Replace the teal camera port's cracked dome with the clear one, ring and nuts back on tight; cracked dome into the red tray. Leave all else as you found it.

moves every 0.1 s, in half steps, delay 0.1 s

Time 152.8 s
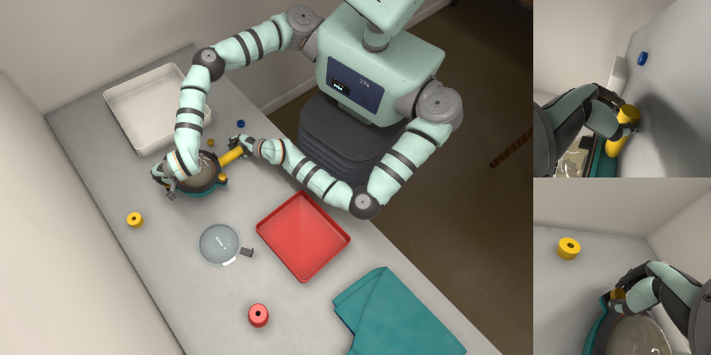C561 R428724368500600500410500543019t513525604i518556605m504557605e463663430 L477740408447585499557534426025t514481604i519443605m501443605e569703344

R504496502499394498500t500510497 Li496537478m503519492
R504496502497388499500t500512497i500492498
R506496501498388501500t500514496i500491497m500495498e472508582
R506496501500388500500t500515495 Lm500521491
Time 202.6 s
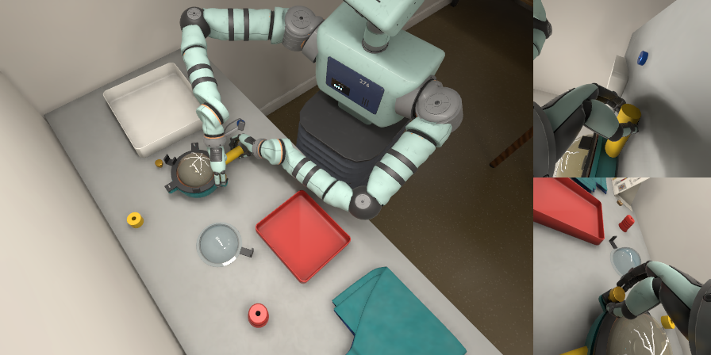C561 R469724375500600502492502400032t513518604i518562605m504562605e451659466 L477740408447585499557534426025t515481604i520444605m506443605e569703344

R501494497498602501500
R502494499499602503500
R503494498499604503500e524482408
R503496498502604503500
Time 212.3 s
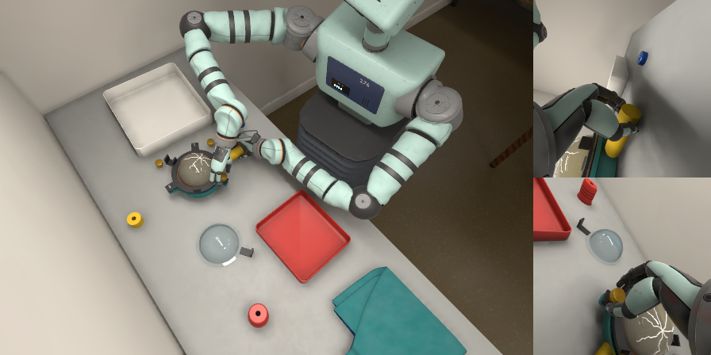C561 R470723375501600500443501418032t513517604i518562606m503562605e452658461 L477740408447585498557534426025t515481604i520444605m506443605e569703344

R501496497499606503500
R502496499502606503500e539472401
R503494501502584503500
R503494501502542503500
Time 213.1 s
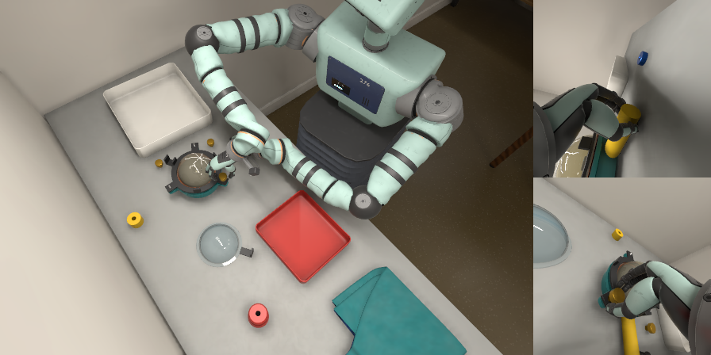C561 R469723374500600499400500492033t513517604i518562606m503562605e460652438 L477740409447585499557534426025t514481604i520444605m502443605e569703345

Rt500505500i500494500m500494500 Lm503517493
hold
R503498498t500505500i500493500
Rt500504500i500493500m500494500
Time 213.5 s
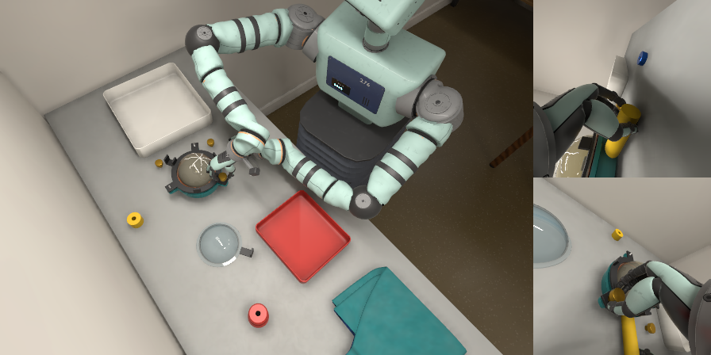C561 R469723374500600500400500492024t513521604i518557606m503557606e460652438 L477740408447585499557534425025t514481604i520443605m501443605e569703345

R503496501t500504500i500498500m500494500
Rt500502499i500496499m500499499 Lt507448463m503519492
Rt501509497i500493497m500498498
Rt501514496i499489496m500496497
R504496502500480500500
R506496501500438500500i499490497m501495498
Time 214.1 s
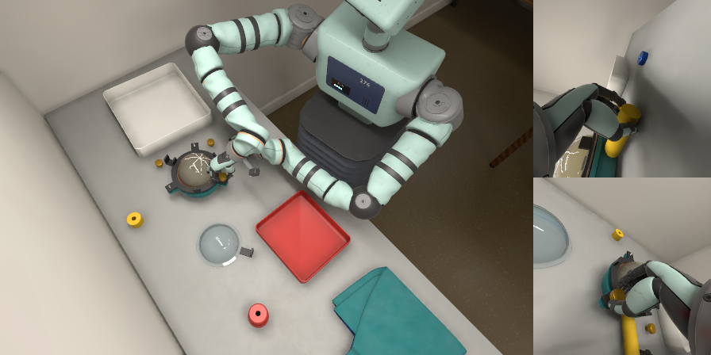C561 R469723374500600500400500492019t513523604i518554605m503556605e460652437 L477740408447585499557534426025t514481604i520443605m501443605e569703345

R504496502500406500500t501514496i500489497m501494498
R502496503500394500500i500488496
R502496503500392500500
R504496502498392501500t500515495e484508579
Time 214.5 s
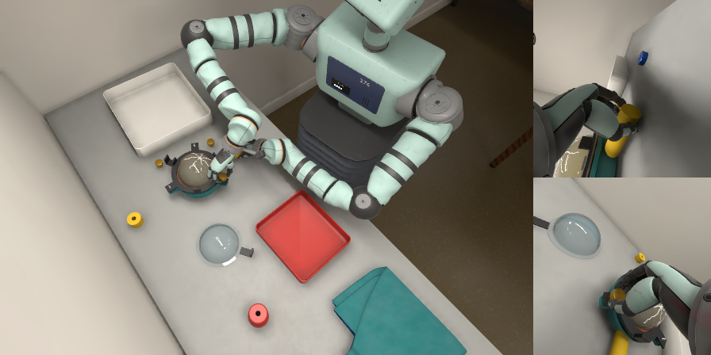C561 R470723374500600501423501437019t513524604i518554605m503555605e454658452 L477740408447585498557534426025t514481604i520443605m501443605e569703345

R504496502499396498500
R502496503499400498500
R501496502497406499500
R500496500497408499500e498530504
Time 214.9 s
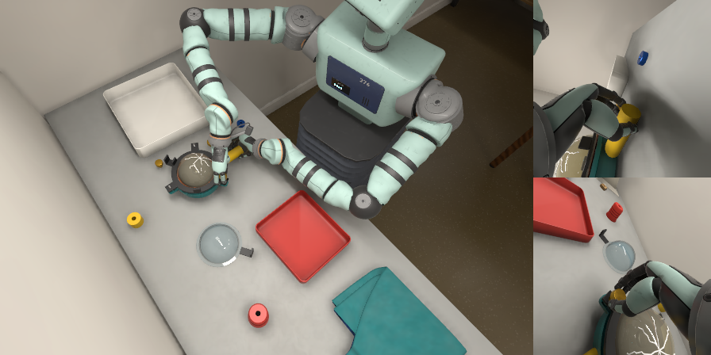C561 R470723375500600501490501400018t513524604i518553605m503555605e452658465 L477740408447585499557534426025t514481604i520443605m501443605e569703345

R500496500500408500500
R500496500499402498500 Lt506448463i495536479m503520491
R500496500499396498500
R500496500499394498500
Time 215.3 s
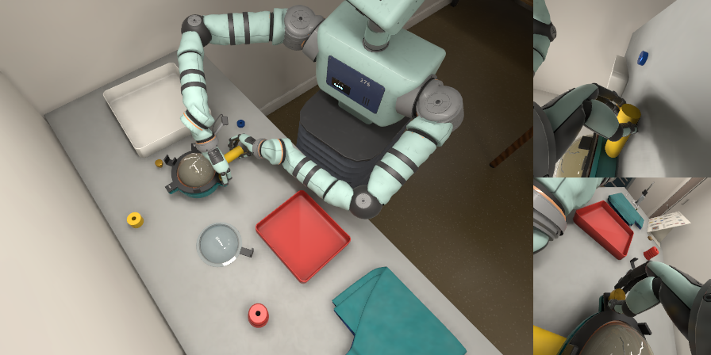C561 R470723375499600501558501418018t513523604i518553605m503555605e451665464 L477740408447585498558534426025t514481604i520443605m502443605e569703345

R502496499499396498500
R502494499499428498500
R503494498500470500500 Lm499521490
hold
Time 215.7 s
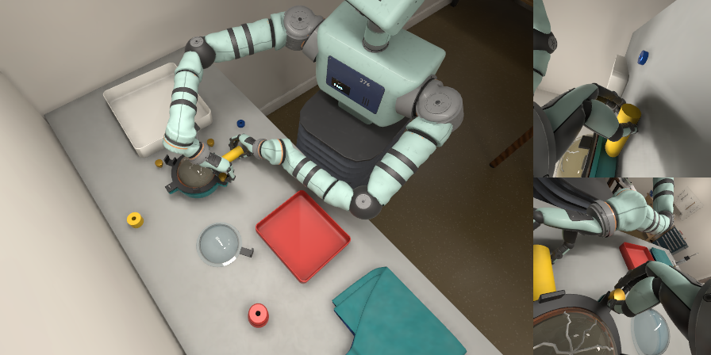C561 R469723375500600500596499470018t514523604i518553605m503554605e454672450 L477740408447585498558535426025t514481604i520444605m505443605e569703345

hold
R502496499500504500500t499513497i499492498m500496499
R502496499500514500500t500506499i500496499m500499500
R502496499501550502500t500499500i500501500m500501500
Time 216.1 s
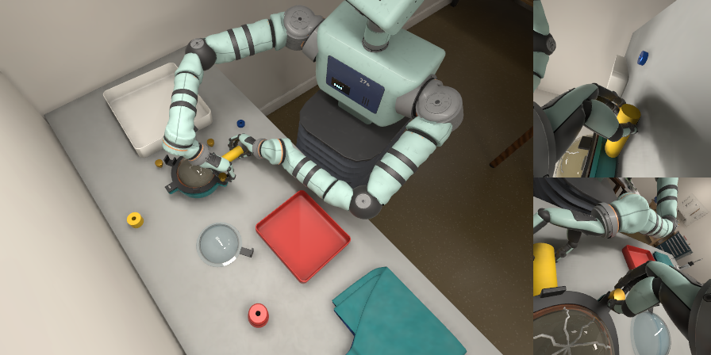C561 R469723375500600500597500476018t514523604i518553605m503554605e455672450 L477740408447585498558534426025t514481604i520444605m502443605e569703345

R503496498501586502500t500499500e484482565
R503496501498602501500t500498500i500502500m500502500
R501498502498604501500t500498500i500502500m500502500
R503496501497600499500t500496500i500505500m500505500
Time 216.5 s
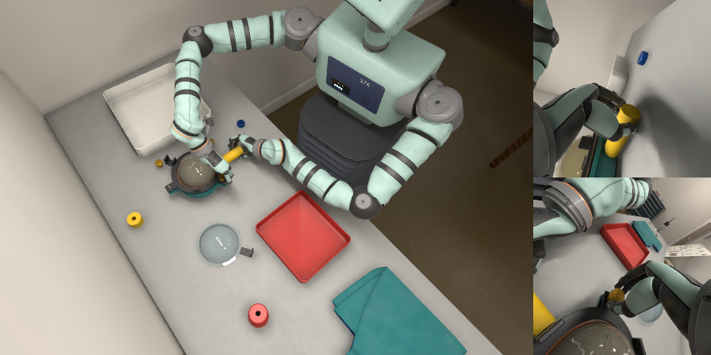C561 R469723375499600501570501428023t514521604i519555605m503556605e452668461 L477740408447585499558535426025t514481604i520444605m502443605e569703345

R504496499497596499500i499506500m500505500
R506496501499592498500t499497500
R506496501500592500500t499499500
R503496498498594501500
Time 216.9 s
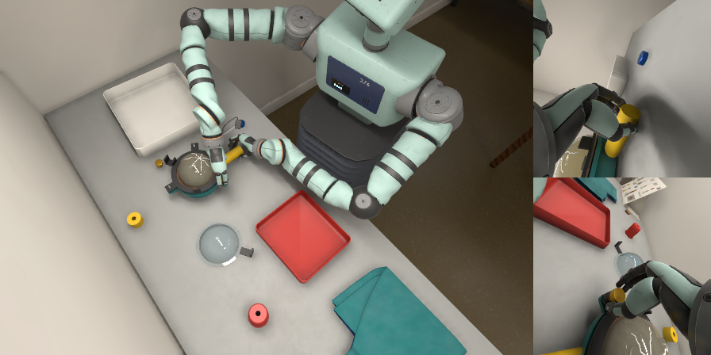C561 R469723375500600501504501400032t514517604i518561606m503561605e451659467 L477740408447585499558535426025t514481604i520443605m502443605e569703345

R502494496498600501500
R501494497499606503500e512492426
R501496497501608504500i500499500
R502496499501606504500
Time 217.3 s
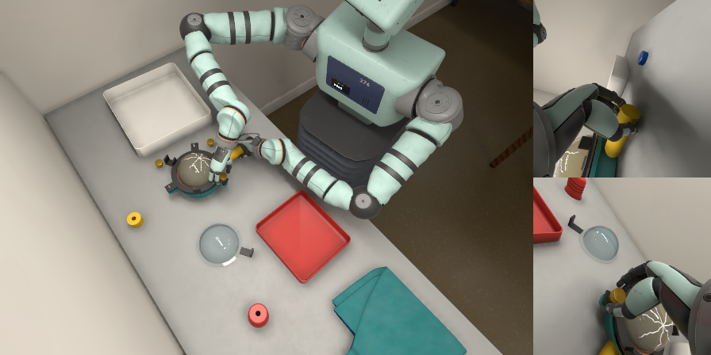C561 R469723375502600500435501424033t513517604i518562606m503562605e453658457 L477740408447585498558534426025t514481604i519443605m502443605e569703345

R502496499501606502500e538472404
R502494499502586503500 Lt506448463i496537478
R503492501502544503500
hold
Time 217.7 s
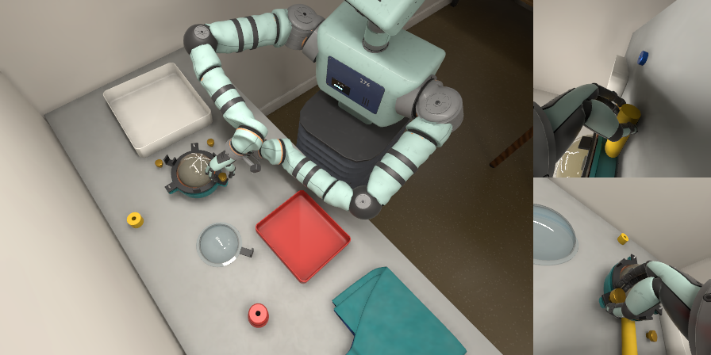C561 R469723374501600499401501489032t513517604i518561606m503562605e459653439 L477740408447585499558535426025t513481604i519443605m502443605e569703345

hold
hold
R503498501501500502500
Rt500502500i500497500m500498500
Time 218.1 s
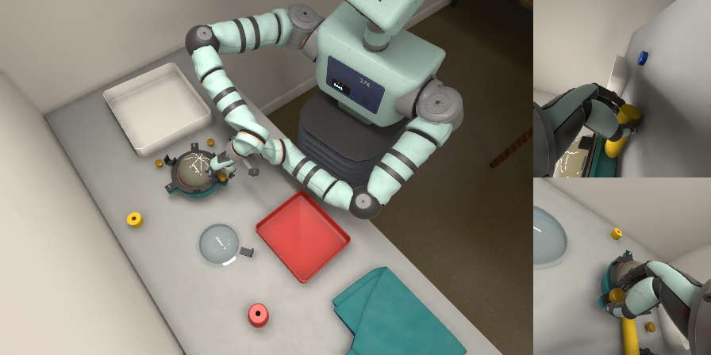C561 R469723374500600499400500494032t513517604i518561606m503562605e460652437 L477740408447585499558535426025t513481604i519443605m502443605e569703345

Rt500505500i500494500m500495500
R502496499m500495500
Rt500504500i500494500m500495500
Rt500504500i500494500m500495500
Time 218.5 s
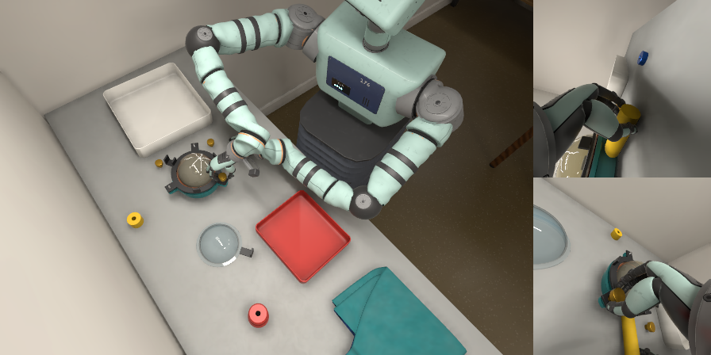C561 R469723374500600500400500494025t513520604i518557606m503558605e460652437 L477740408447585499558535426025t513481604i519443605m502443605e569703345

R503498501t500504500i500499500m500499500
Rt500501500i500496499m500499500 Lt506448464
Rt500507498i500493498m500497499
Rt501513496i499489496m500494498
Rt501515495i499488496m500494497
Rt501512497i499490497m500495498
Rt501513496i499489497
Rt501511497i499491497
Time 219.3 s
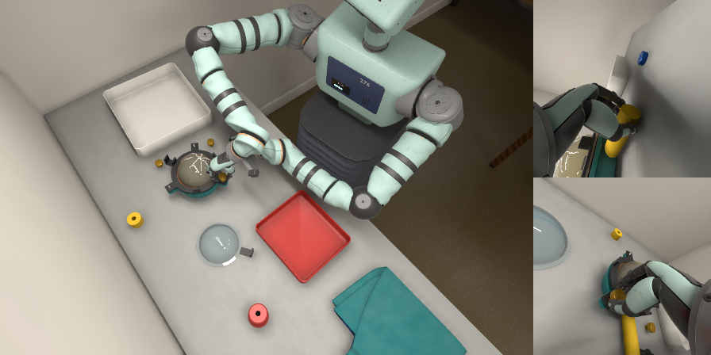C561 R469723374500600500400500494019t513524604i518554605m503556605e460652437 L477740408447585499558535426025t513481604i519443605m502443605e569703345

Rt501513496i499489496m501495498
Rt501514496m501494498
hold
R504496502500494500500
R504496502500460500500
R504496502500418500500
R505496504500396500500
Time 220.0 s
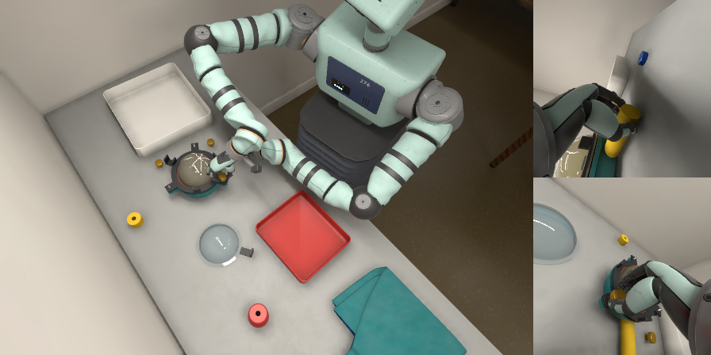C561 R469723374500600500404500473018t513524604i517554605m503556605e459653440 L477740408447585499558535426025t513481604i519443605m502443605e569703345

R503496505500392500500
R502496503499392498500
R502498503499392498500e489504568
R502498503497396499500
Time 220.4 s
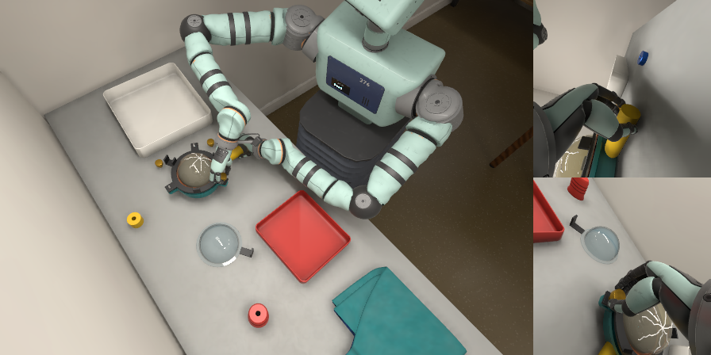C561 R470723374500600501444501417018t514524604i517554605m503555605e452660459 L477740408447585499558535426025t513481604i519443605m502443605e569703345

R501498502497402499500
R500496500500406500500e498516511
R498496501500408500500e498542497 Lt505448464i497537477m503522490
R500498500499404498500
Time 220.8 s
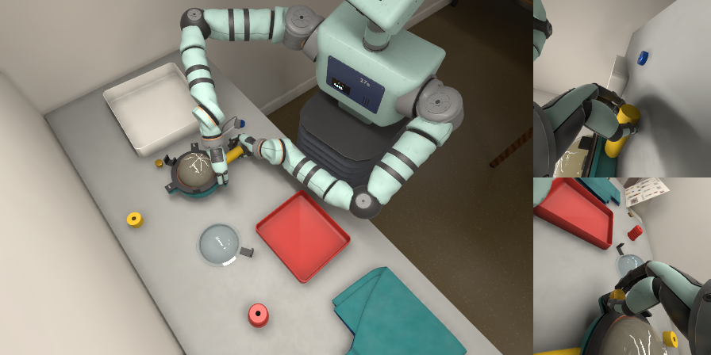C561 R470723375499600502525502403018t514523604i517553605m504555605e451660466 L477740408447585499558535426025t513481604i519443605m502443605e569703345

R500498500499398498500t498514495m500495498
R501496502499392498500 Lm496519492
R503496501499392498500
R502496499499408498500
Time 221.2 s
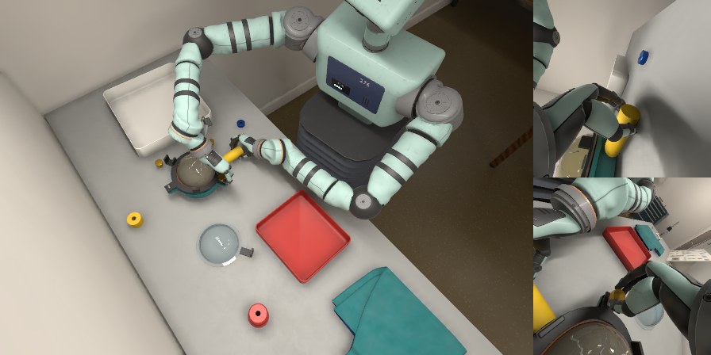C561 R469723375499600501586501448018t514523604i517553605m503554605e452670458 L477740408447585498558535426025t512481604i519444605m508443605e569703345

R503496498499450498500
hold
Rt498515496i500491498m500497499 Li498537478m498520491
hold
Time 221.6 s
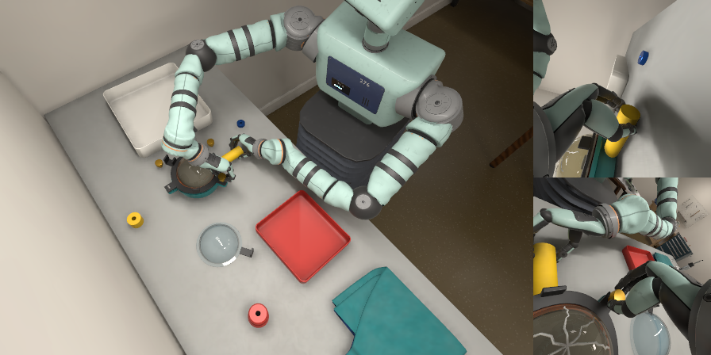C561 R469723375501600500597499478018t514522604i517552605m503554605e455672449 L477740408447585499558535426025t512481604i518444605m507443605e569703345

Rt499509498i500495499m500498500
R502496499501504502500t500502500i500499500m500499500
R502496499501522502500t500499500i499501500m500501500
R502498499500562500500i499502499m500502499e486490546
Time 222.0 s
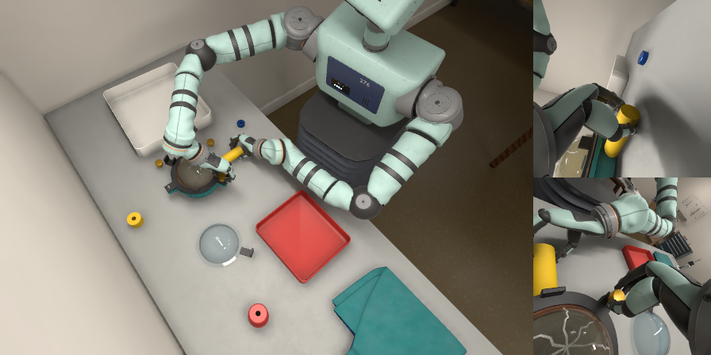C561 R469723375500600500597500474020t514521604i518553606m503554605e455672449 L477740408447585499558535426025t512481604i518444605m507443605e569703345

R503498501498594501500t500498499i499502499m500502499
R501496502498606501500t500498500i500502500m500503500
R501496502498606501500t500496500i500506500m500505501
R503496501497600499500t499497500i501507500m500505501 Lt508447464
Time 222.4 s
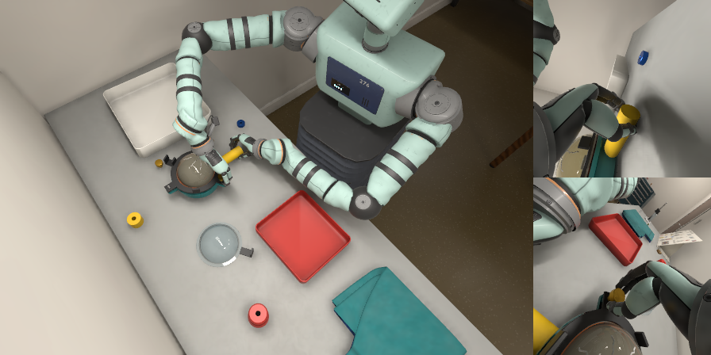C561 R469723375499600501558502418025t514519604i517556605m503557604e452668462 L477740408447585499558535426025t512481604i518444605m507443605e569704344

R504496499497594499500i500506500
R507496500499592498500t499500500i500503500
R504496499500594500500i500500501
R503494498498598501500i500499500
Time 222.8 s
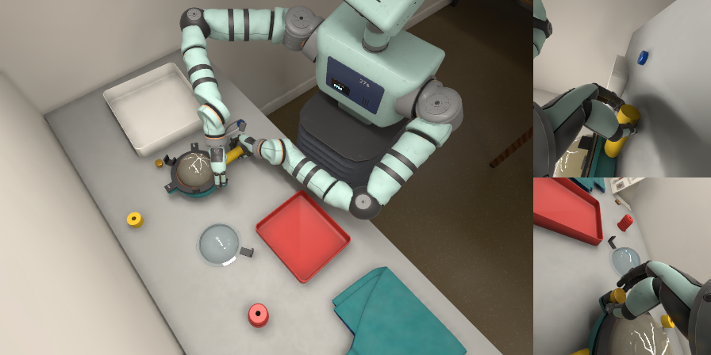C561 R469723375500600501499501400033t513516604i517563605m503561605e451659466 L477740408447585499558535426025t512481604i518444605m507443605e569704345

R502494499498604501500
R501496497499608503500e514492422
R501496497501608504500
R502496499501608504500
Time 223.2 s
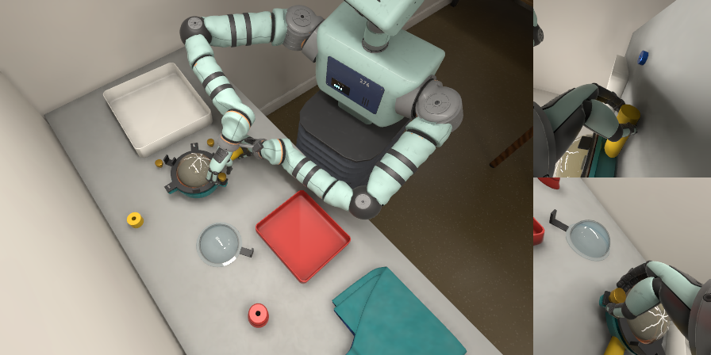C561 R469723374502600500422501437032t513517604i518561605m503561605e453659456 L477740408447585499558535426025t512481604i518444605m507443605e569703345

R503496501502606503500e541468401 Li498537478m497521490
R503494501502576503500
R502492499502532503500
hold
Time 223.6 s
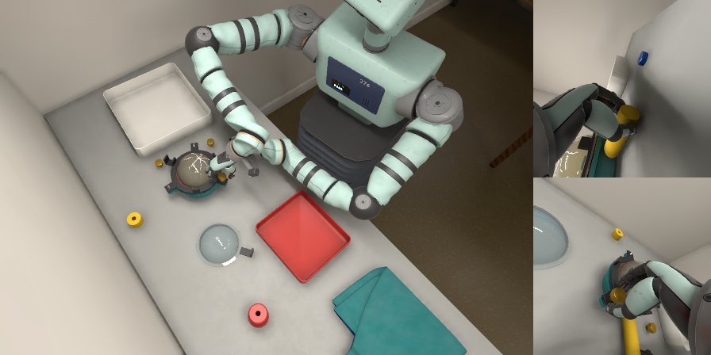C561 R469723374500600499400500496032t513517604i517562605m503561605e460653438 L478740408447585499558535426025t511481604i518444605m502443605e569703345

hold
hold
hold
Rt500503500i500496500m500496500
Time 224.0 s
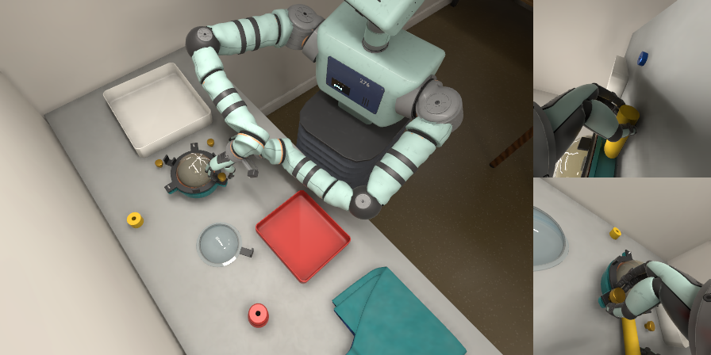C561 R469723374500600500400500496032t513517604i517562605m503561605e460652437 L477740409447585499557534426025t511481604i518444605m501443605e569703345

R500498500t500504500i500495500m500495500
Rt500504500m500495500
Rt500504500i500495500m500495500
Rt500503500i500495500m500495500
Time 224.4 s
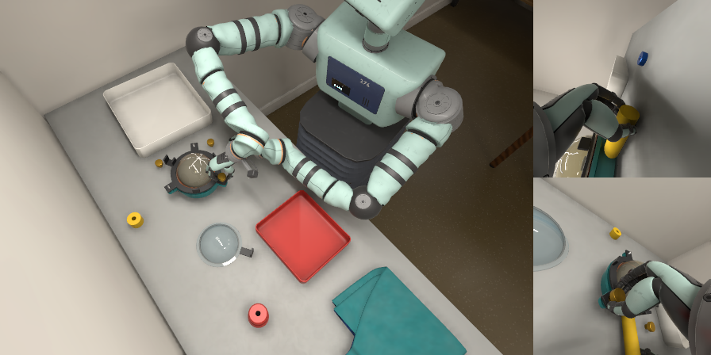C561 R469723374500600500400500496023t513521604i517557605m503556605e460652437 L477740409447585499557534426025t511481604i518444605m501443605e569703344

Rt500503500i500495500m501500500
Ri500498499m501499499
R503496501500494500500t500509498i500495498m501497498
R506496501500454500500t501513496i500492497m500494498
R506498501500412500500t501510497i500493498m500495498
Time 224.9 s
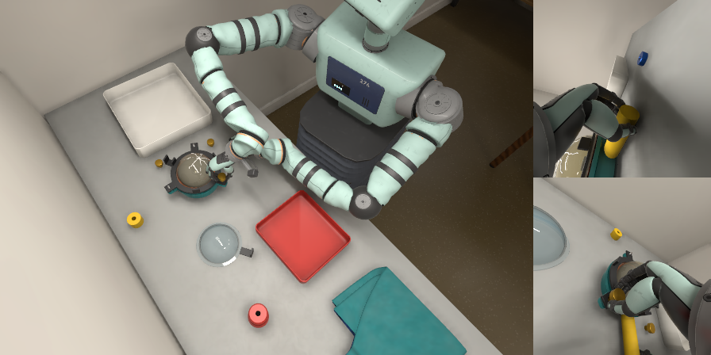C561 R469723374500600500401500489020t513523604i518555605m504556605e460653437 L478740408447585499557535426025t511481604i518444605m501443605e569703344

R502498503499394498500t500510497i499492498m500494498
R502496503499392498500t500511497i499491498m500493498
R504496502498390501500t500514496i499490497e480514587
R504498502498390501500 Lm503522490
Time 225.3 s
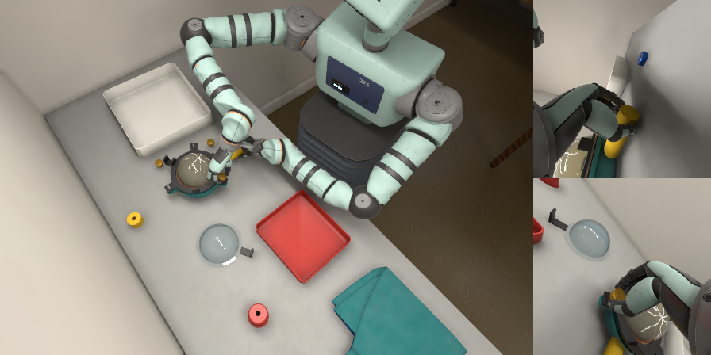C561 R469723374500600501437501422019t514523604i518554605m503555605e453660455 L477740409447585499557534426025t511481604i518444605m501443605e569703344

R504498502499396498500t500515496
R502496503499400498500
R499496503499404498500e498518508
R500496500499406498500
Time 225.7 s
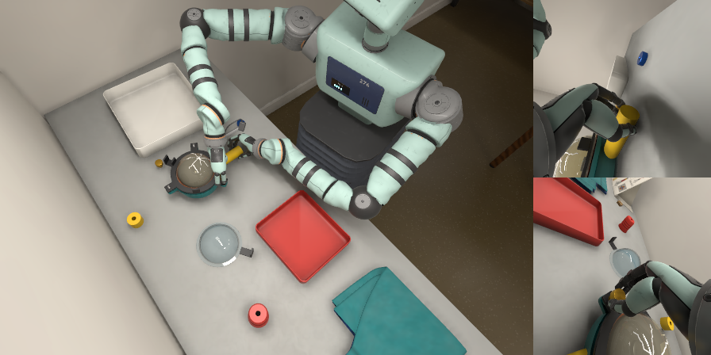C561 R469723375499600501510501401018t514524604i517554605m503555605e451659466 L477740409447585499557534426025t511481604i518444605m499443605e569703344

R500498500499402498500 Lm505522489
R500498500499396498500
R501498502499392498500
R503496501500390500500
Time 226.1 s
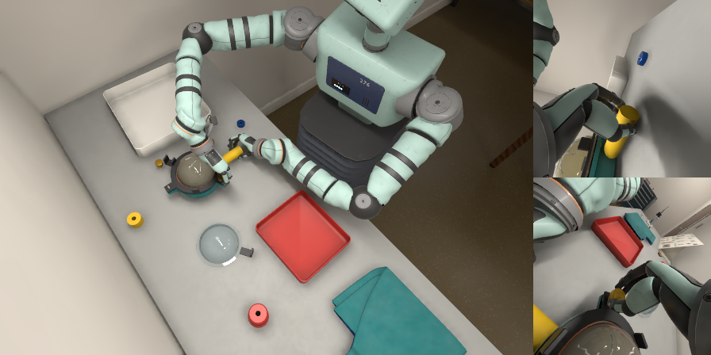C561 R469723375499600500576500435018t515524604i518554605m503554605e452668461 L477740408447585499557534426025t511481604i518444605m499443605e569703344

R502496499500410500500t498514496
R503496498500454500500
hold
hold
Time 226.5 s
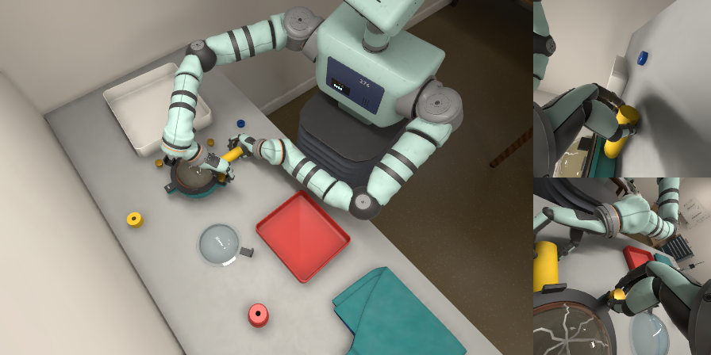C561 R468723375500600499598500479018t515523604i517554605m503554605e455672448 L477740408447585499557534426025t511481604i518444605m499443605e569703344

R503496501502502499500t498512497i500492498m501495499
R503496501502512499500t499505499i500497499m500498499
R504498499501550502500t500499500i500501500m500501500 Li499537478m505523489
R504498499501588502500t500499500
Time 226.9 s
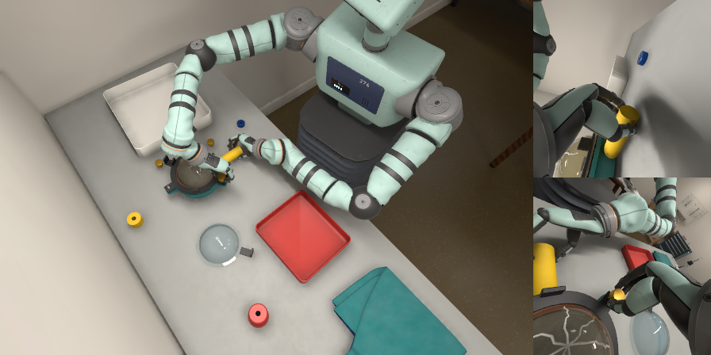C561 R469723375500600500596500471019t514522605i518554605m503554605e455672449 L477740408447585499557534426025t511481604i517444605m499443605e569703344

R503496501498604501500t501499500i500502500m500502500
R501496502498608501500t501499500i500502500m500503500e489460566
R503496501498606501500t500495500i500505500m500506500
R504496499497600499500t499496500i500506500
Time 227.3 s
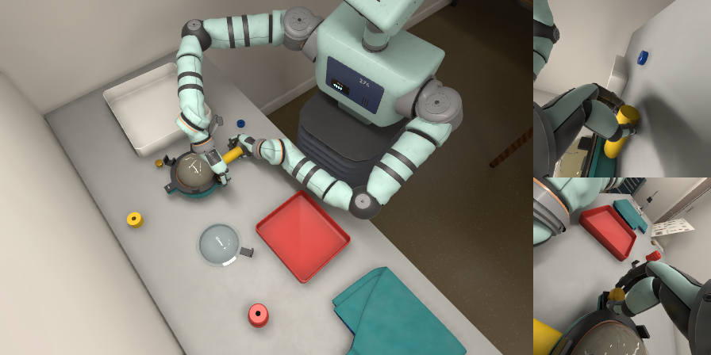C561 R468723374499600501547502412024t515520605i518557605m503557605e451667464 L477740408447585499558534426025t511481604i517444605m502443605e569703345

R506496501499596498500
R506496501499594498500t499499500i500502500m501502500
R503496498498598501500
R502496496499604503500t499500500
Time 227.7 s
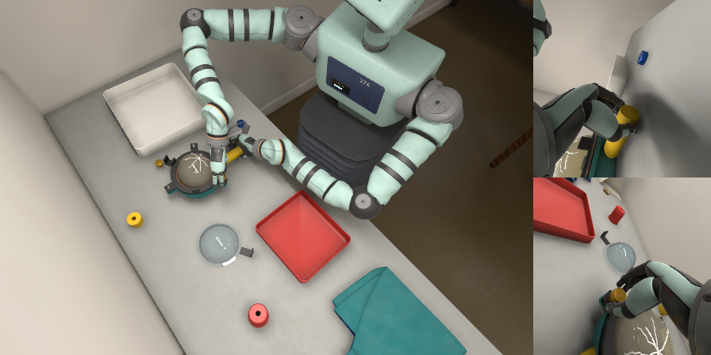C561 R469723375501600501476501403033t514517605i518562605m503562606e451659466 L477740408447585499558534426025t511481604i517444605m502443605e569703345

R502494496499608503500
R502494499499608503500
R502496499501608504500e530476402
R502496499502610503500
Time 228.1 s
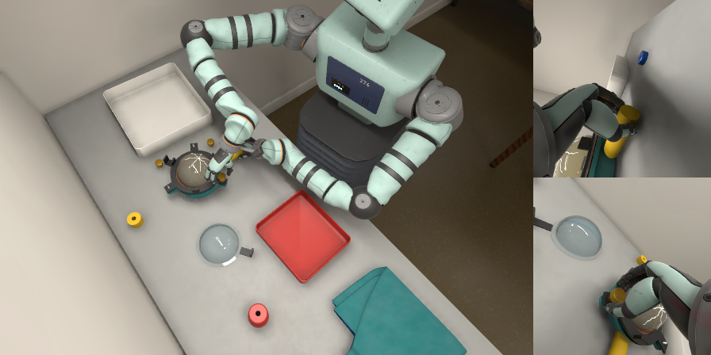C561 R469723374502600499413501450033t513517605i518562605m504562606e454659452 L477740408447585499558534426025t511481604i517444605m502443605e569703345

R502494499502584503500
R501494502502540503500
hold
hold
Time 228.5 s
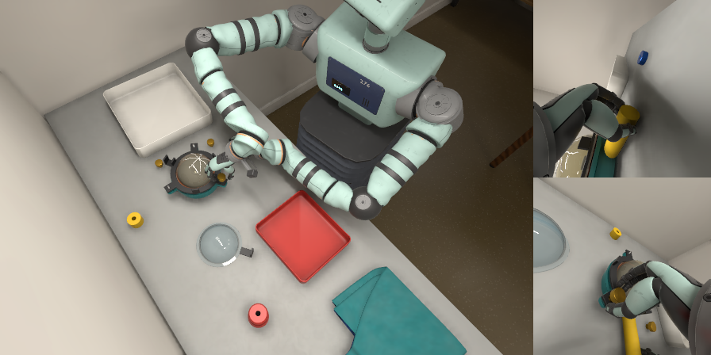C561 R469723374501600499400500497033t513517605i518562605m504562606e460653438 L477740408447585499558535426025t511481604i517444605m502443605e569703345

R503496501
Rt500506500i500495500m500494500
hold
Ri500495500
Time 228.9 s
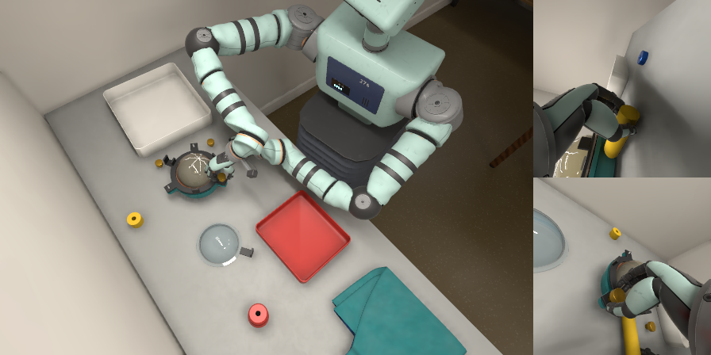C561 R468723374500600499400500497028t513519605i518560605m504560606e460653437 L477740408447585499558535426025t511481604i517444605m502443605e569703345

Rt500505500i500495500m500494500
Rt500504500i500495500m500499500
Rt500499500i500497500
Rt500506498i500497499m500497498
Rt501512497i499494498m500494498
Rt501512497
Rt500512497i499493498
Ri500493498
